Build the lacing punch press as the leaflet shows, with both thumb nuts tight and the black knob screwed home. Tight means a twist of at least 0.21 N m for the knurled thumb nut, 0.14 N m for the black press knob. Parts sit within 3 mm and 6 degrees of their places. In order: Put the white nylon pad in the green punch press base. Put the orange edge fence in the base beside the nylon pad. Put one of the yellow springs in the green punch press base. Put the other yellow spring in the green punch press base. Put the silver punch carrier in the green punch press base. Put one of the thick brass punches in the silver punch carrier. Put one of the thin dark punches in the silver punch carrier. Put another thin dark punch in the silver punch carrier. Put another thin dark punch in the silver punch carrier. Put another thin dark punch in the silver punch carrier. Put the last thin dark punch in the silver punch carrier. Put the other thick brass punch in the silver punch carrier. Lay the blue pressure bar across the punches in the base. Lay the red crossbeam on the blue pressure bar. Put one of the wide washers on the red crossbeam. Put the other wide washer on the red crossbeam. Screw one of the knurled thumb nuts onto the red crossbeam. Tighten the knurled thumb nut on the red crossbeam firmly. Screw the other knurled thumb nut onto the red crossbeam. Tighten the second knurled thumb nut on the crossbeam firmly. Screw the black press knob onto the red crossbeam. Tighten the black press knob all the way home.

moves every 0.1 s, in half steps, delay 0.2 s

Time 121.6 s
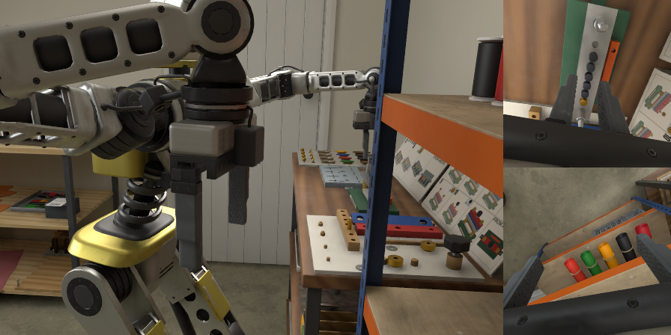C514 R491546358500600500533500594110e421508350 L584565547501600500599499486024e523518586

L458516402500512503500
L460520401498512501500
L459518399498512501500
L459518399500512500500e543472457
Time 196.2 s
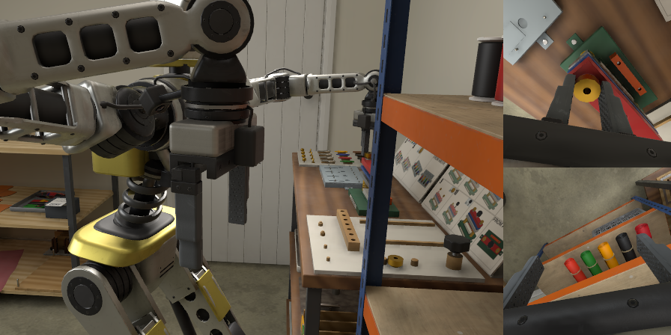C514 R491546358500600500533500594110e420507351 L588568564500600500542500409028e520520588

L498500501500620500500
L498500501500620500500
L498500501500620500500
L500500503500620500500e499494498
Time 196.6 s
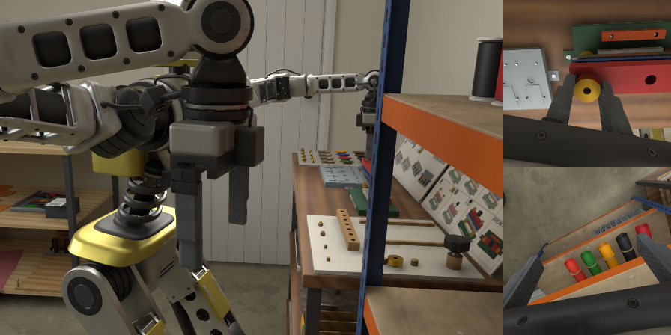C514 R491546358500600500533500594110e420507351 L588568564500600500456500410028e520521588

Re503506498 L500500503500620500500
L501500502502620499500
L500500500500620500500
L500500500500620500500
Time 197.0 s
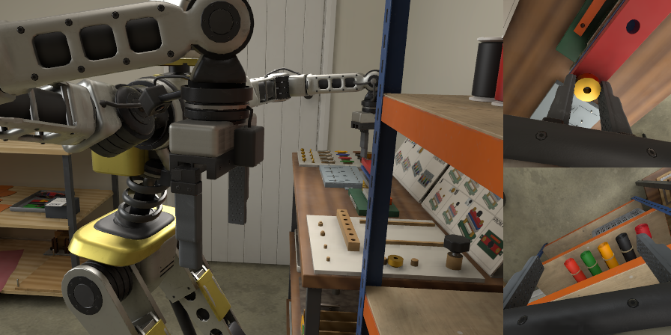C514 R491547358500600500533500594110e420507351 L588568564500600500402500478027e520520588

L500500500500620500500e499494498
L500500500500620500500
L500500500500620500500
L500500500500620500500
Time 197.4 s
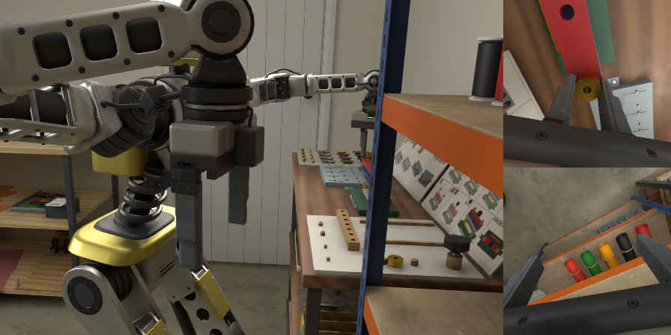C514 R491546358500600500533500594110e421507351 L588568564500600500421500562027e520520588

L498500501500616500500
L498500501500594500500
L498500501500568500500
L498500501500538500500
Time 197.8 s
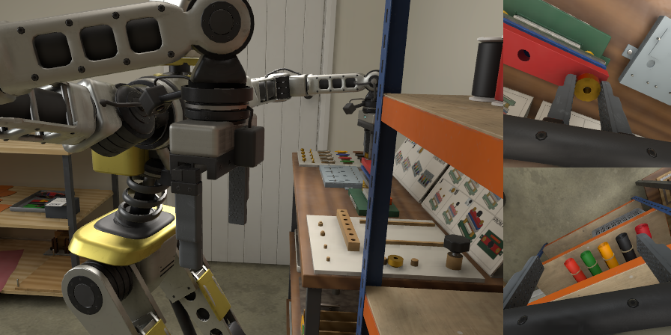C514 R491547358500600500533500594110e420507351 L588568564500600500495500600027e520520588

hold
hold
hold
L498500501500500500513
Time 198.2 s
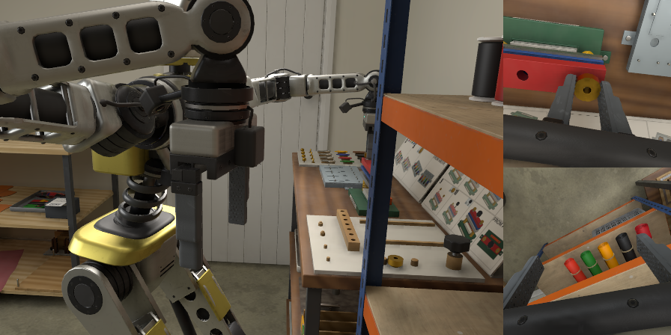C514 R491547358500600500533500594110e420507351 L588568564500600500519500598027e520521588

hold
hold
hold
L502500499500486500500
L500500500500464500500
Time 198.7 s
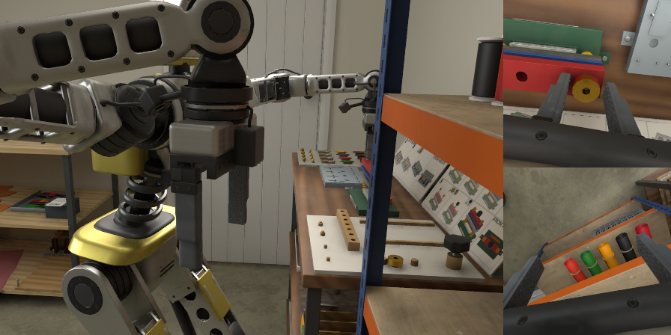C514 R491546358500600500533500594110e420507351 L587568564500600500519500598040e520521588

L500500500500436500500
L500500500500410500500
L500500500500394500500
L500500500500388500500
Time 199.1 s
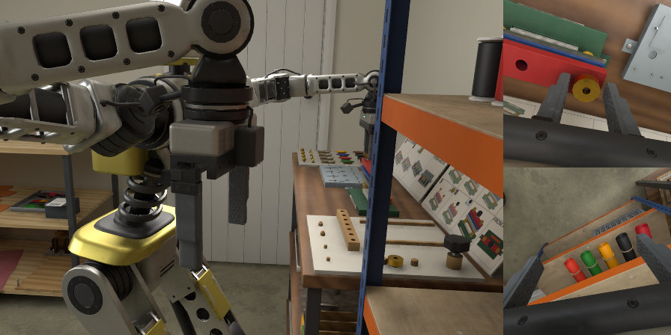C514 R491546358500600500533500594110e420507351 L588568564500600500493500600040e520521588

L500500500500386500500
L500500500500386500500
L500500500500388500500
L500500500500388500500
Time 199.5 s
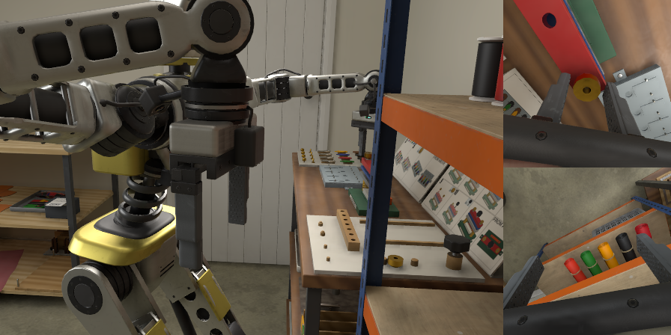C514 R491546358500600500533500594110e420507351 L588568564500600500423500564040e520521588

L500500500500386500500
L501500502500386500500
L500500500500388500500
L500500500500388500500
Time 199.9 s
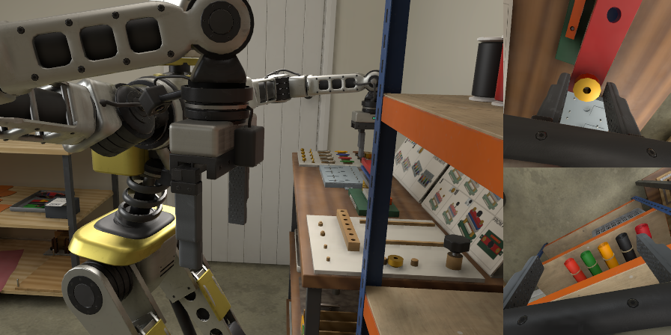C514 R491546358500600500533500594110e420507351 L588568564500600500401500485040e520521588

L500500500500386500500
Re498500501 L500500500500386500500e498492501
L500500500500388500500
L502498499500388500500
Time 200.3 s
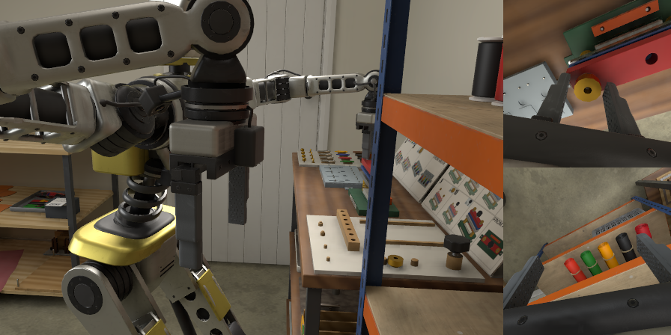C514 R491546358500600500533500594110e420507351 L588568564500600500445500417040e520522588

L500502500500386500500
L500500500500386500500
L498500501500400500500
L500500500500422500500
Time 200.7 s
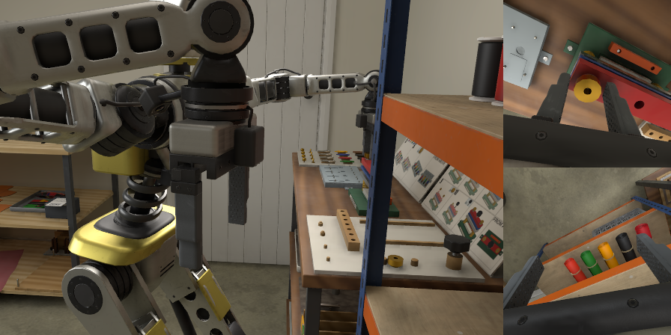C514 R491546358500600500533500594110e420507351 L588568564500600500525500403040e520521588

L500500500500450500460
L500500500500478500500
hold
hold
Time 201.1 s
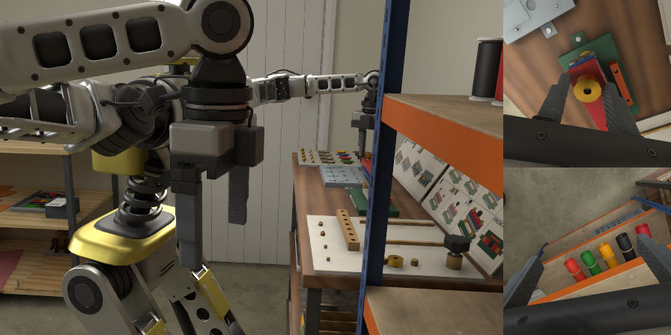C514 R491546358500600500533500594110e420507351 L588568564500600500575500433029e520521588

L500500500500514500500
L500500500500536500500
L500500500500564500500
L500500500500590500500
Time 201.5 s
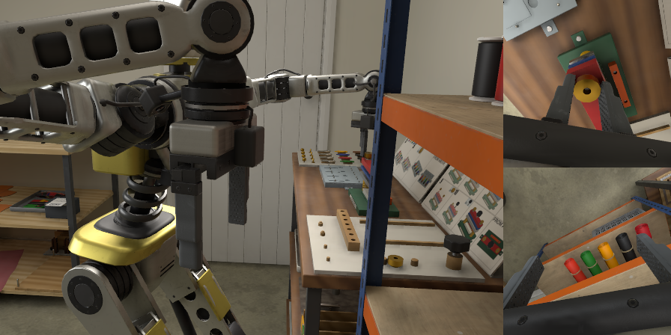C514 R491546358500600500533500594110e420507351 L588568564500600500574500432028e520521588

L498500501500606500500
L498500501500612500500
L498500501502614499500
L498500501502614499500
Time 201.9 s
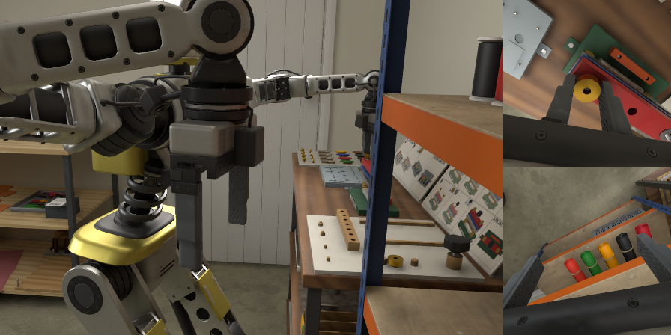C514 R491547358500600500533500594110e420507351 L588568564500600500522500402029e520521588

L498500501500614500500
L500500503501614502500
Re498500501 L500500503501614502500e500494500
L500500503502614499500
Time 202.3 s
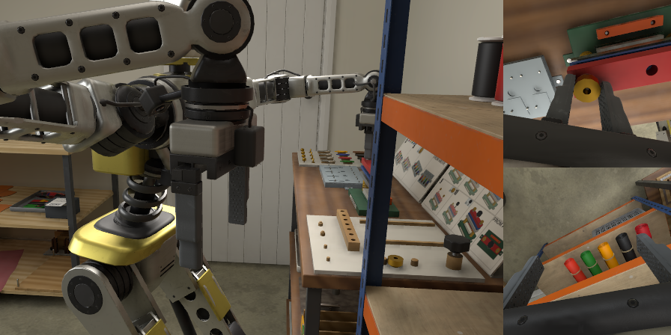C514 R491547358500600500533500594110e420507351 L588568564500600499441500419028e520521588

L500500503502612499500
L500500503500612500500
L500500503500614500500
L501500502500614500500
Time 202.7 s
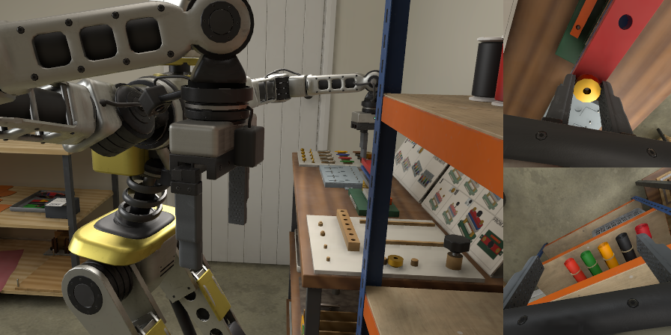C514 R491546358500600500533500594110e420507351 L588568564500600500401500490028e520521588

L500500500501602502500
L500500500502580499500
L498500501500550500500
L498500501501524502500
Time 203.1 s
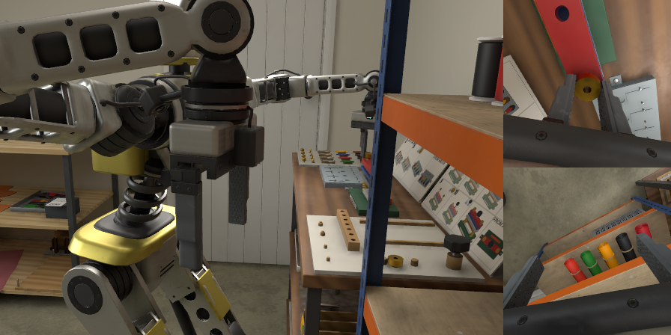C514 R491546358500600500533500594110e420507351 L588568564500600500424500564027e520521588

hold
hold
L497500500500502500515
hold
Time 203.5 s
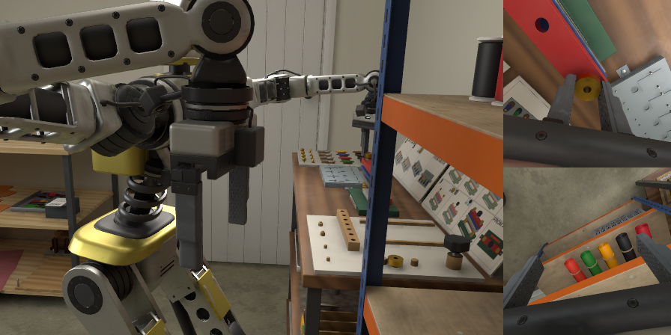C514 R491547358500600500533500594110e420507351 L588568564500600500439500580027e520521588

hold
hold
L502498499
L500482500
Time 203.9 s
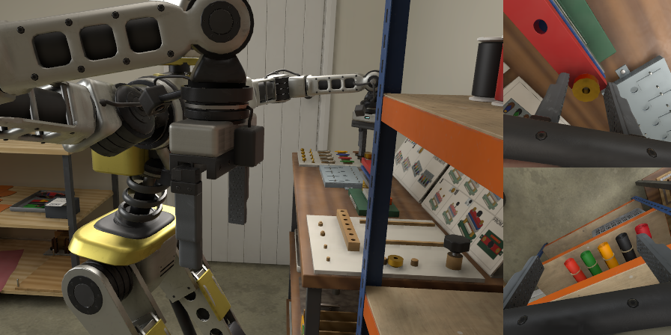C514 R491546358500600500533500594110e420507351 L587568564500600500440500580042e520521589

L500462497500492500500
L498444480500470500500
L495438457500450500500
L492464430500438500500
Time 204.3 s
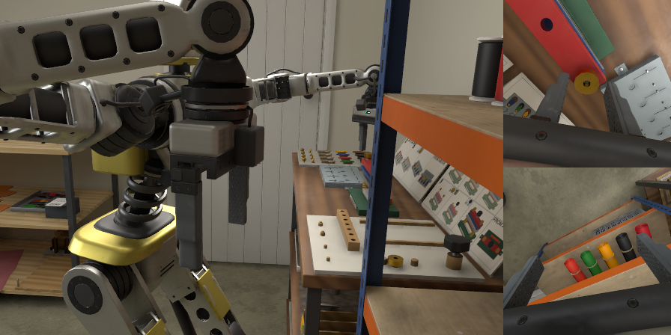C514 R491546358500600500533500594110e420507351 L588563564500600500436500577042e520521588

L489496408500432500500
L488518396500432500500
L486524393498432501500
L486526393498434501500e538488471
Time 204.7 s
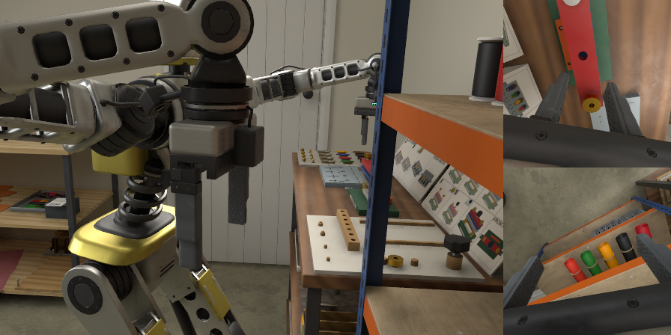C514 R491546358500600500533500594110e420507351 L586557550500600500411500546042e525519585

L487524394500434500500e542488466
L487524394500434500500e546486458
L487524394498432501500
L489524393497432500500
